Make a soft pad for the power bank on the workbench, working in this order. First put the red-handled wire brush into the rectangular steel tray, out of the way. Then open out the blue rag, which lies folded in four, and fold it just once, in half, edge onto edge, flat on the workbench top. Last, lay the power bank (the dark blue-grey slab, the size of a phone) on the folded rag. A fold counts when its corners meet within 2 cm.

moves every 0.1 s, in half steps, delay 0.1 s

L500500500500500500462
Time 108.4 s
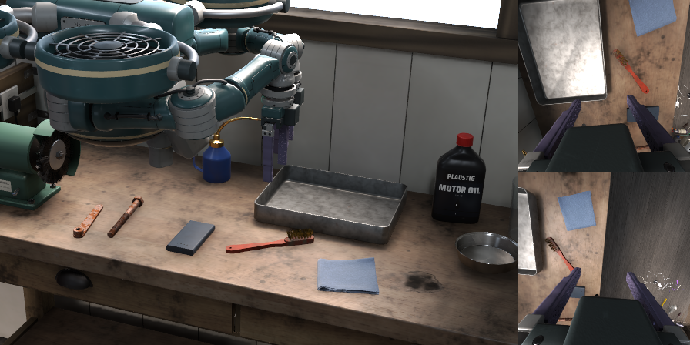C524 R513674646500600500466500406080e476629608 L521692722500600500466500406080e488640767

L502512492500494498500
L502534480501484496500
L506562464501472494500
L508582453502462492500
L510596445500456492500
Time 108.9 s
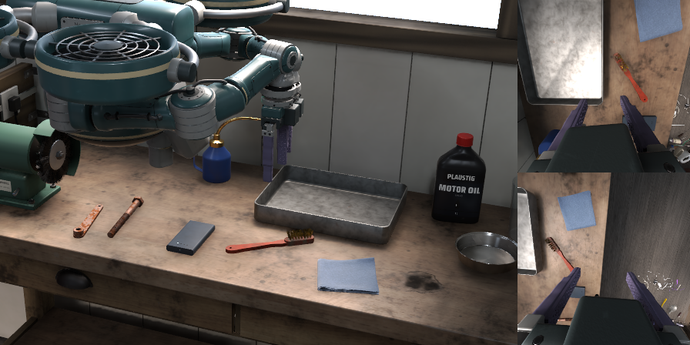C524 R513674646500600500466500406080e476629608 L522702716503600501481502402048e491645763

L511602441498452489500
L511602441498452489500
L511600441499454487500
L509586449498460489500
L506566462498470491500
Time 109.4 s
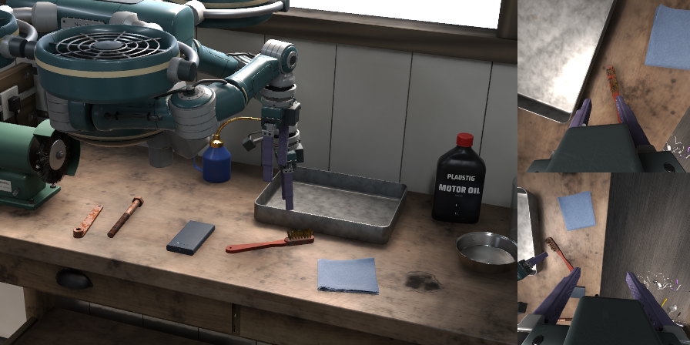C524 R513674646500600500466500406080e476629608 L524726703510599503519501402042e495660751

L505540479499480496500
L503520488
hold
hold
hold
L500512498498500498500
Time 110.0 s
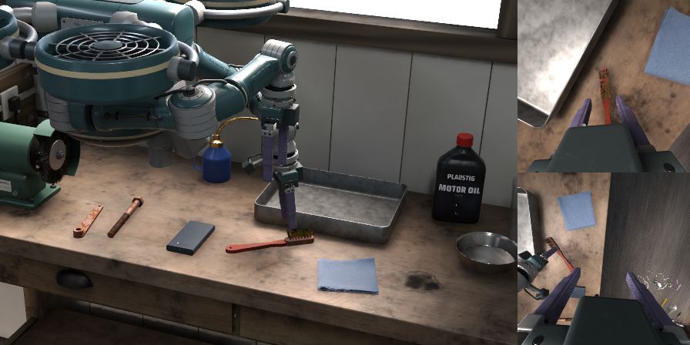C524 R513674646500600500466500406080e476629608 L524731700512599504528500404042e495664748

L499526496
L499536496
L500534498
L502532500
L502530500
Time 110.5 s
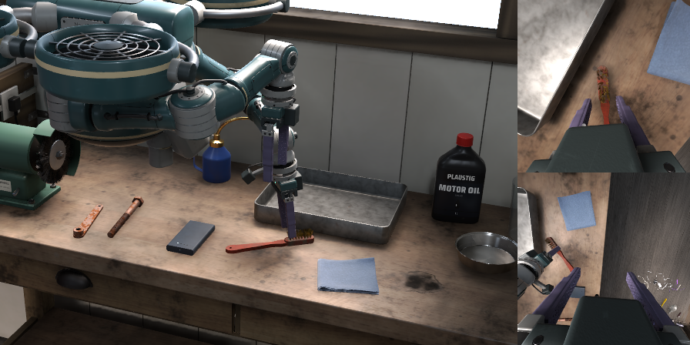C524 R513674646500600500466500406080e476629608 L525738699513599503528500404042e494666746

L502530500
L502526500
L502516500
L500506500
hold
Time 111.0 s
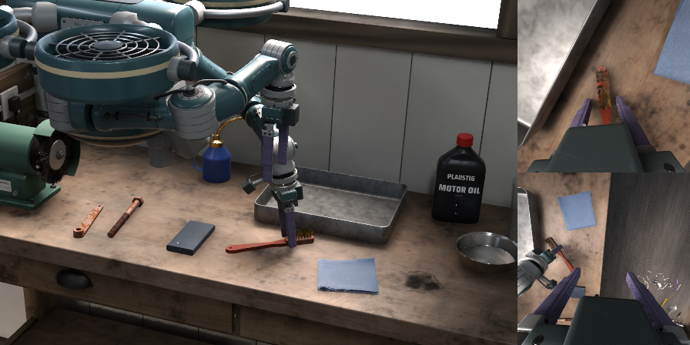C524 R513674646500600500466500406080e476629608 L525743699513599503528500404042e493668745

L500500500
hold
L500500500500500500491
hold
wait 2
L500500500500498500491
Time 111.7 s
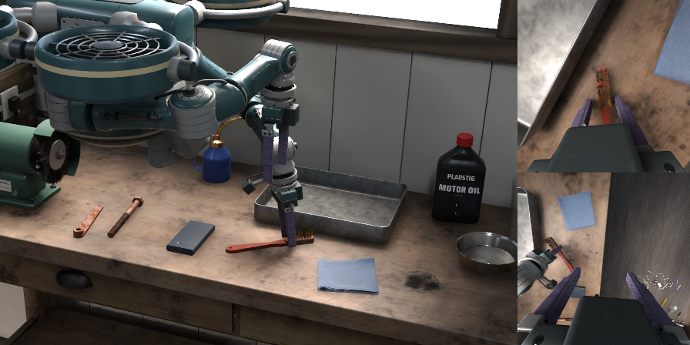C524 R513674646500600500466500406080e476629608 L525743699513599503528499404033e493668745

hold
L500500500500500500491
hold
L500500500500500500491
hold
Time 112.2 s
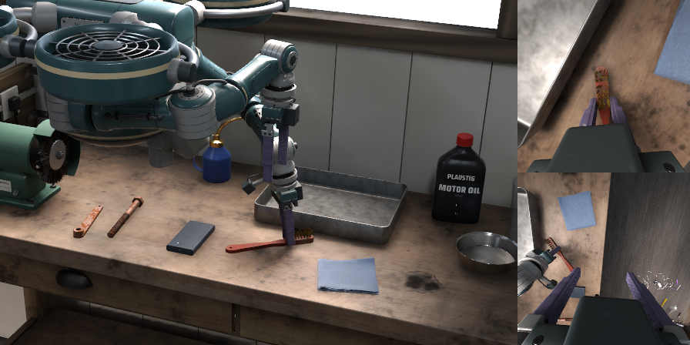C524 R513674646500600500466500406080e476629608 L525743699513599503528499404021e493668745

hold
hold
L500478500
L500452500
L504424501e515466516
L509414506500502500500
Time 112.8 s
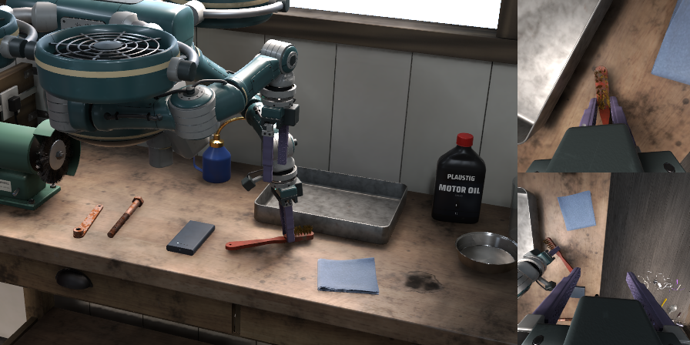C524 R513674646500600500466500406080e476629608 L525738699513599503528499404021e494665747

L529426525502516500500
L553450547502530502500
L576474564502540502500
L586486572500544500500
L588494575500546498500
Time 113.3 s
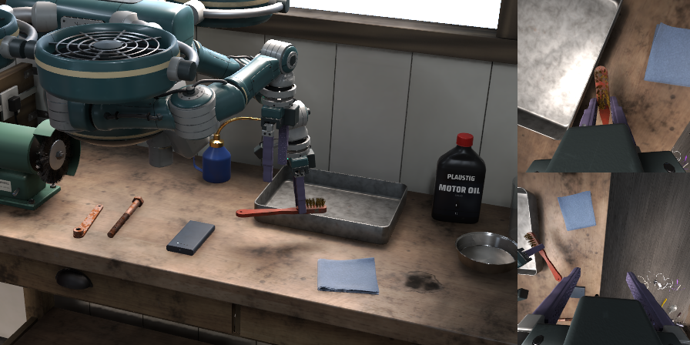C524 R513674646500600500466500406080e476628608 L536724708512599501509500400021e496656753

L586500574500546498500
L576516564500540498500
L557534549500532498500
L531556527
L512568511502508498500
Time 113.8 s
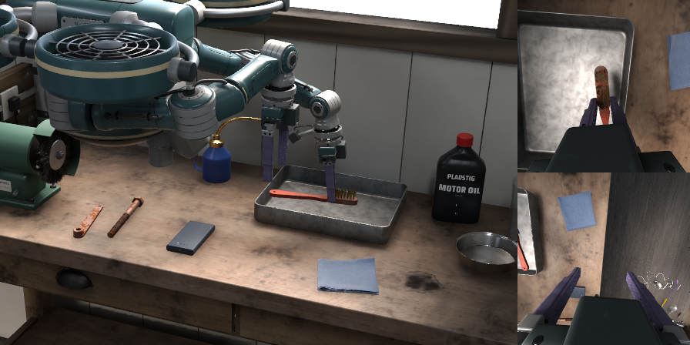C524 R513674646500600500466500406080e476628608 L553728723513599496478499403021e498656750

L502564500
L498552498
L500538500
L498530500
L500516500
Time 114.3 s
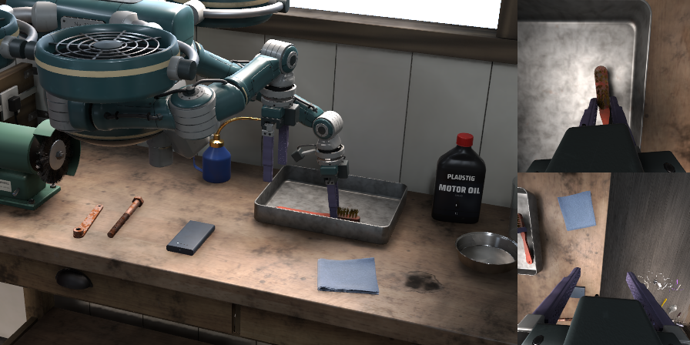C524 R513674646500600500466500406080e476628608 L554741724513599497476500403021e498661745

L500506500
hold
hold
L500500500500500500521
hold
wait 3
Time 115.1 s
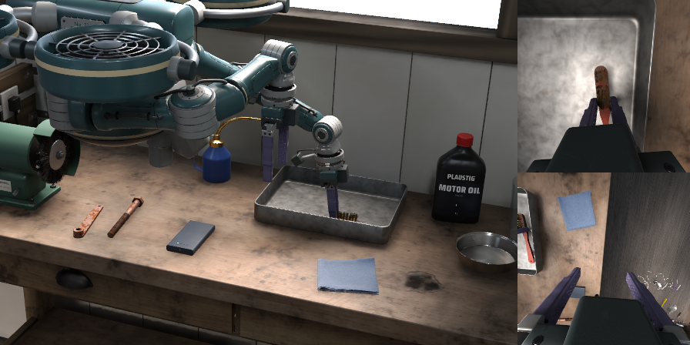C524 R513674646500600500466500406080e476628608 L554742724513599497476500403023e498662745

hold
hold
hold
R499506496500504500460 L500490500
R496514491500508500460 L500470500
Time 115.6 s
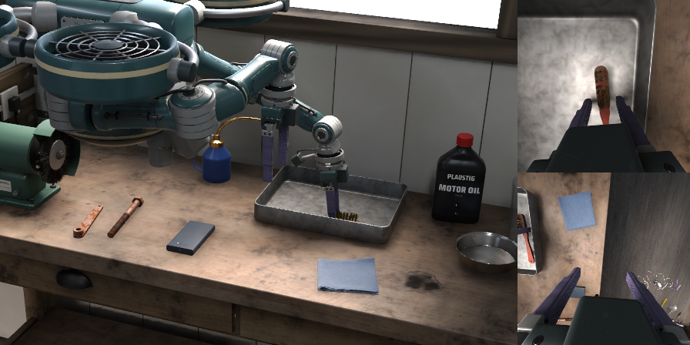C524 R513675646500600500465500406080e476629608 L554742724513599497476500403042e498662745

R494526482500516500460e491504475 L500440500
R491536475500524502500e492506474 L500414500
R491546467500530502460 L500408482498500500528
R487552464500534502462 L502422453498502498500
R487558458500536502500 L501450420497504493500
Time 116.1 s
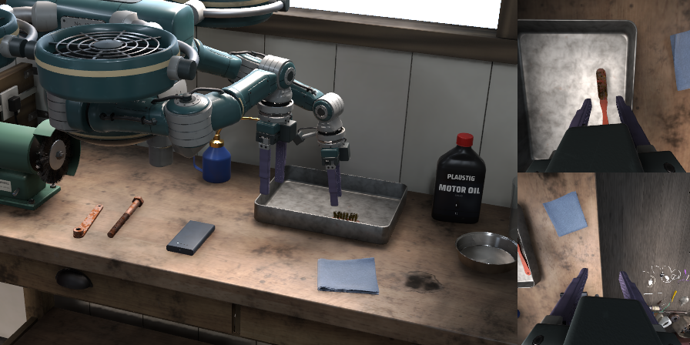C524 R511684640499600500448499415045e473632601 L554724720514599497476500403042e499655750

R487558458500538502500 L504476400496506491500
R485560458500538502500 L504492390496506489500e522510456
R485560458498540502500 L503498386496506489500e525512444
R487558458498538502500 L503500386496506489500e522512439
R487558458498538502500 L503500386496506489500
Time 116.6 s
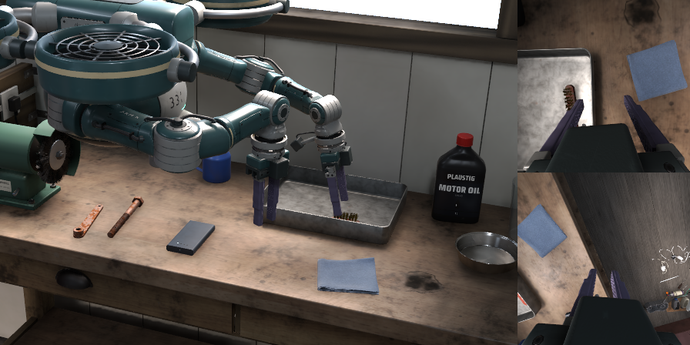C524 R508698630498600499423498436025e468640593 L555721695522597493471500404070e503657739

R487560458498538500500 L504510390496506489500
R486560460498538500500 L503524392496504489500
R488554462500534500500 L503544402496504491500
R489546467500530502500 L503558415496504491500
R490538473500524502500 L503558431497504493500
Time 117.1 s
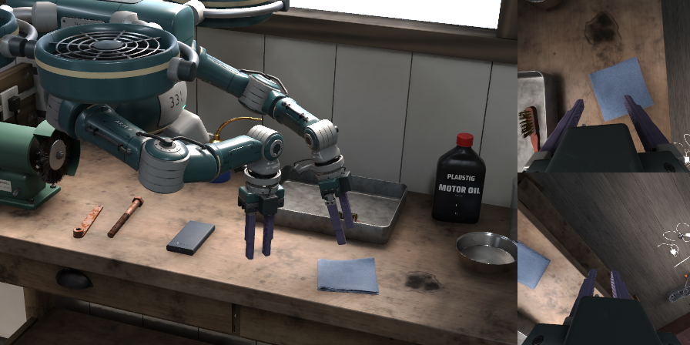C524 R505711621497600499408497461025e463646587 L555728670530595490467500405070e505662720

R494530480498518500500 L501548449497502493500
R497518487498512500500 L501532467499502496500
L499516485
hold
R500500500
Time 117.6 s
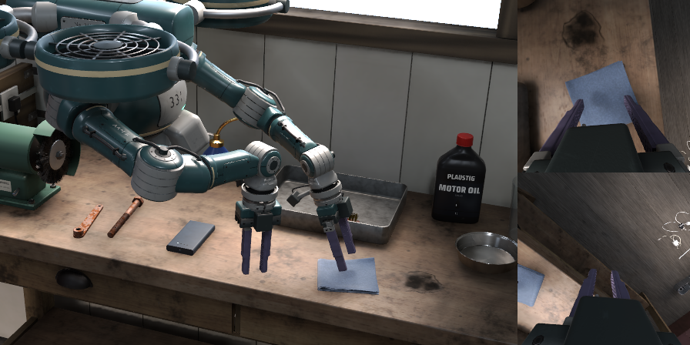C524 R504715618496600499405496470025e461648586 L555735663532594489466500406070e503665712

hold
L502502502
L501518504
L501532504
L499540504
L500534502
